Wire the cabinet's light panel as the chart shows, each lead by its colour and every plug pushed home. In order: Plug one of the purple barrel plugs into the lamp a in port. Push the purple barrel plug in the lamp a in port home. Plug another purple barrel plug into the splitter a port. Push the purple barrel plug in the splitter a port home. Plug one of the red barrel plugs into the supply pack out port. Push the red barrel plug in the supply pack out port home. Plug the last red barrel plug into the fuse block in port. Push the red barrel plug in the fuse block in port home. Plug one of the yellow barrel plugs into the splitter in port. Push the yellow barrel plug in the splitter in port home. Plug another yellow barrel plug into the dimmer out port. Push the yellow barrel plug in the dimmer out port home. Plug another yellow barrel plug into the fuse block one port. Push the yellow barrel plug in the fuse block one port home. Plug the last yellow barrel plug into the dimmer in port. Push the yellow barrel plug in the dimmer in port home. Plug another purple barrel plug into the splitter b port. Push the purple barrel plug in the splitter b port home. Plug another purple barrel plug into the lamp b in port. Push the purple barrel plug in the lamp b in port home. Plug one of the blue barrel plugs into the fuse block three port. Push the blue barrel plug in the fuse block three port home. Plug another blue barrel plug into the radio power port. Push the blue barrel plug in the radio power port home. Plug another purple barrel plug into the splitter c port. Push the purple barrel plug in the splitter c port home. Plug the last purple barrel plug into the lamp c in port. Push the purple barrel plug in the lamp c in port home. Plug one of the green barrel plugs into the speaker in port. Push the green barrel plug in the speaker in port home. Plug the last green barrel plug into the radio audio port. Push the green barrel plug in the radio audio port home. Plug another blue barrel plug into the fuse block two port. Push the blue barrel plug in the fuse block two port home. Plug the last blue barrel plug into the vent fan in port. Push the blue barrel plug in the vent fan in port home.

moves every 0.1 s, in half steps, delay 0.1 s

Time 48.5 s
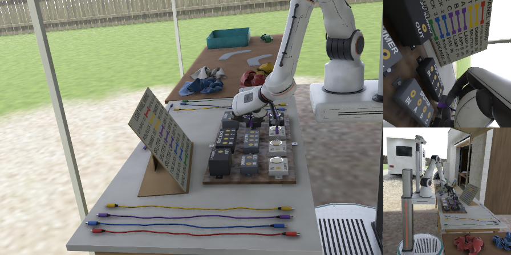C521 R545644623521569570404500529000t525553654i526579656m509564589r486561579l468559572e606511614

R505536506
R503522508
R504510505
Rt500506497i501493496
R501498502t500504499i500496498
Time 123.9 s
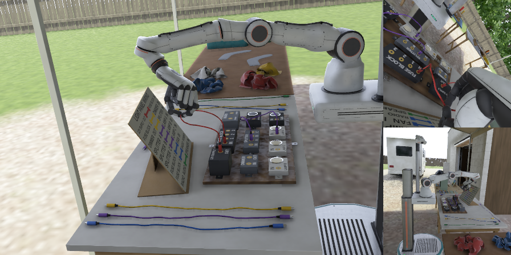C521 R479625604488595471592500462000t525556655i527573656m509564589r486561580l469559572e557561641

Rt499489500i498515500m500496512r500497512l502496508
Rt499487500i498516500m499498511r500498510l501497509
Rm499500507r500500507
Rt500496500i500504500m500500503r500500503l500500504
Rt500500501i500500501m500501503r500500502
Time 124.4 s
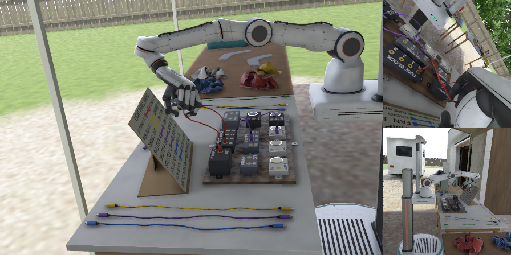C521 R479625604488595471592500462011t524543654i525590656m509561603r486557592l470555583e557561641

Ri500499500
Rt500501500
hold
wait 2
R514494499
R525490497
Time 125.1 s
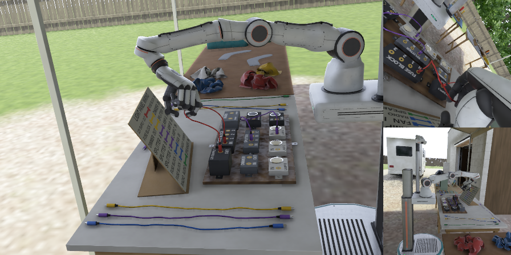C521 R479626604488595471592500462011t524544654i525590656m509562605r486557594l470555585e557561641

R523478498
R514470502
R507468502
R507468500
R507466500
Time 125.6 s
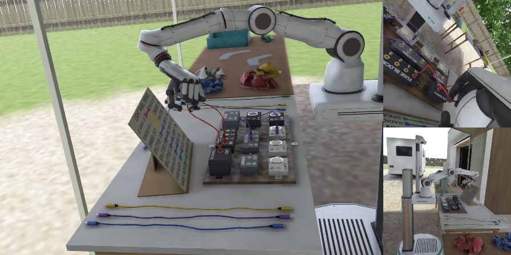C521 R483619604488595471592500462011t524544654i525590656m509562605r486557594l470555585e560550641

R508464501
R507464502
R507468502
R506480501
hold
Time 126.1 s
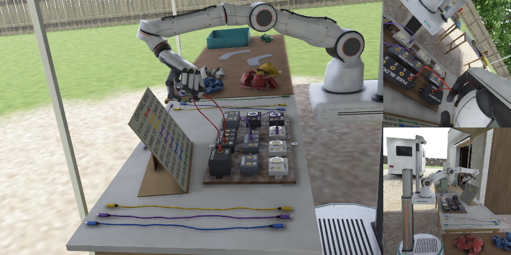C521 R484611604488595472592500462011t524544654i525590656m509562605r486557594l470555585e561547641

R503498500
hold
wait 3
R504498502
R505498504
hold
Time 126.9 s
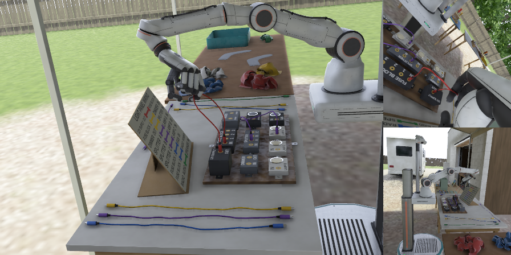C521 R484610604488595471592500462011t524544654i525590656m509562605r486557594l470555585e561547641

hold
hold
R501496502t500493500i499506500
R498496501t499488500i498511500
R497496502t495485509i497514508
R495496504t497489509
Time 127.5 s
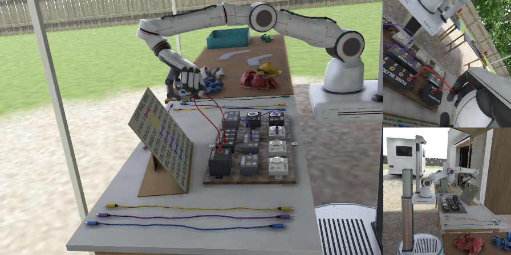C521 R483610604488595471592500462019t524538654i524595656m509562606r486557594l470555585e561548641

R497496502t497495506i499506507
R497496502t499499502
R498496504t499500501
R498496504
R500496503t502499500
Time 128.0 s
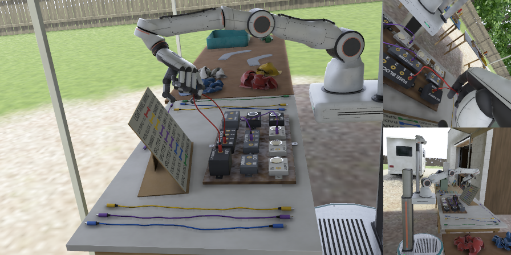C521 R482609604488595471592500462035t520528663i522607665m509562606r486557594l470555585e559553641

Rt502499500
hold
hold
R504474502
R506450501e493522500
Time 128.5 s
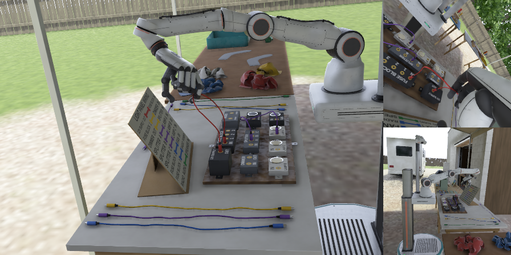C521 R481609604488595471592500462036t522527664i522607665m509562606r486557594l470555585e558555641

R507450502e498510501
R508476501500500500500e501500502
hold
Ri499499500
hold
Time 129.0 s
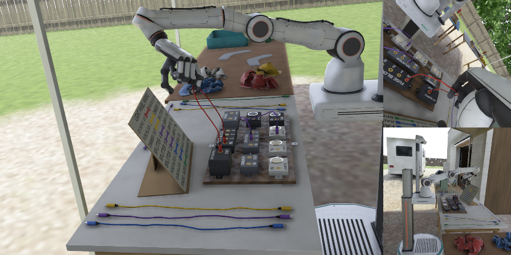C521 R481601604488595471592500462036t522527664i522607665m509562606r486557594l470555585e558557641

R504498502
hold
R506500501
R513508501e516458501
R519520499
R522522499
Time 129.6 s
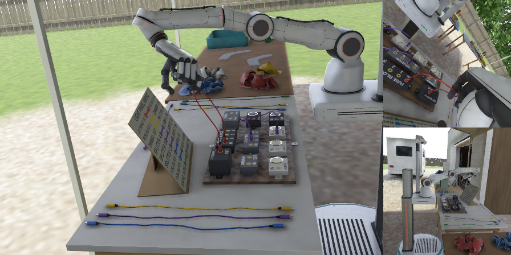C521 R482602604489595471592499462036t522527664i521606665m509562606r486557594l470555585e559553641

R529514499
R538504497
R539500496
R538500497
R524500500
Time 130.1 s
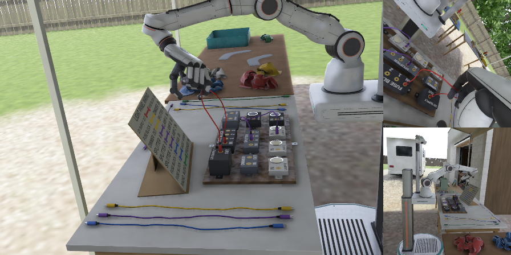C521 R490606603488595471592500462036t522527664i521606665m509562606r486557594l470555585e567536641

hold
hold
hold
R513496501
R523494498
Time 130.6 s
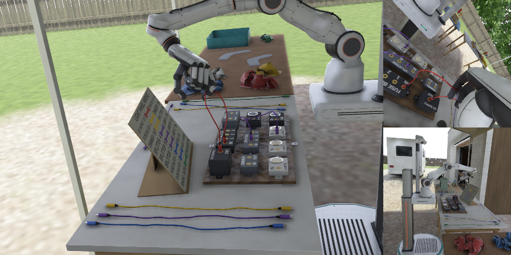C521 R493607602488595471592500462036t522527664i521606665m509562606r486557594l470555585e570533641

R538492494
R553494491499502498500
R563496488
R568498488500500500500
R571504488
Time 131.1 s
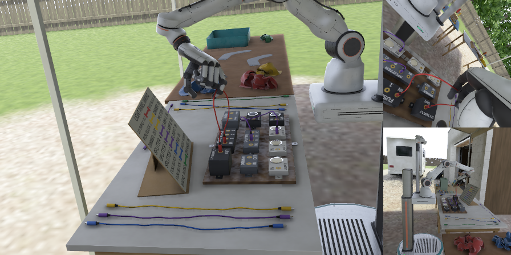C521 R503606600488595471592500461036t522527664i521606665m509562606r486557594l470555585e579522641

R574512486
R577522483
R580530484
R577542483
R579552482
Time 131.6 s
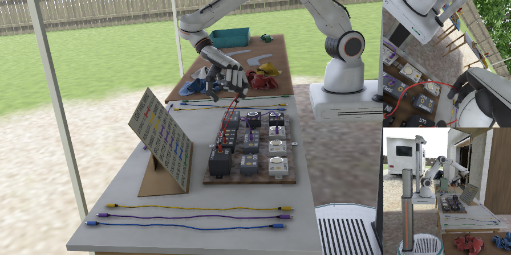C521 R523611595487595472592501461036t522527664i521606665m509562606r486557594l470555585e593510640

R577558483
R577558483
R578550485
R580538484
R579522487
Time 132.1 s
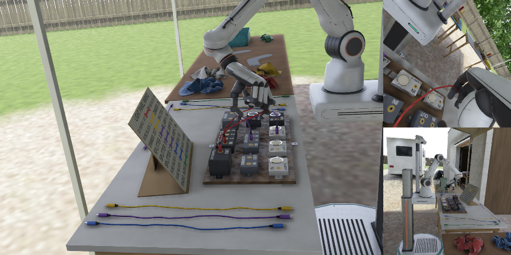C521 R541626590488595472592500461036t522527664i521606665m509562606r486557594l470555585e601506639

R572512490498498501500
R555504494
R535500497
R516498498
hold
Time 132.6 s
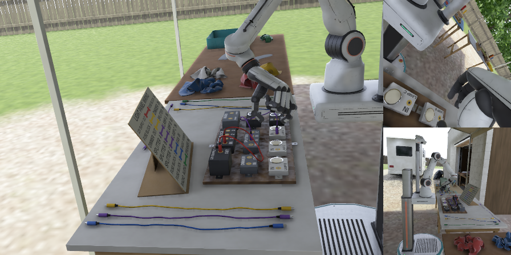C521 R559631587486595471592502461036t522527664i521606665m509562606r486557594l470555585e610501639

hold
hold
hold
hold
hold
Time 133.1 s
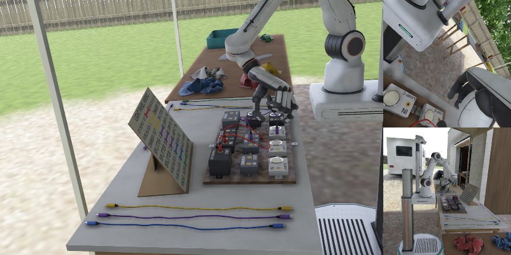C521 R560631586487595471592501461036t522527664i521606665m509562606r486557594l470555585e610501639

R501498502
hold
hold
hold
hold
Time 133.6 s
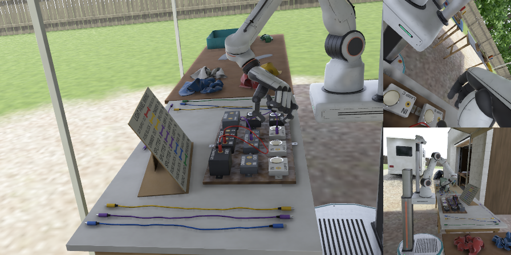C521 R560631586487595471592501461036t522527664i521606665m509562606r486557594l470555585e610501639

hold
hold
hold
hold
R501498504t500501499i500500499
